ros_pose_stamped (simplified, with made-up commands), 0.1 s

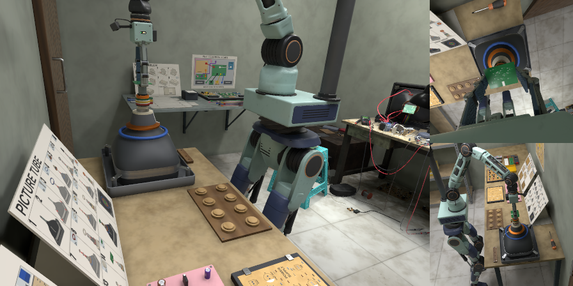R 469 -202 348, 0 0 -100, -5 -100 0, 74. Base. Camera 688 789 480, -44 -83 -34, -89 45 6
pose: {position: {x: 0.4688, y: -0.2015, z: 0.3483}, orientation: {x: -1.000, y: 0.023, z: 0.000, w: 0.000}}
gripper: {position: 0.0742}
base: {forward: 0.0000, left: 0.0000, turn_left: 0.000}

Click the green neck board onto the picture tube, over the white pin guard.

gripper: {position: 0.0884}
base: {forward: -0.0001, left: 0.0000, turn_left: 0.000}
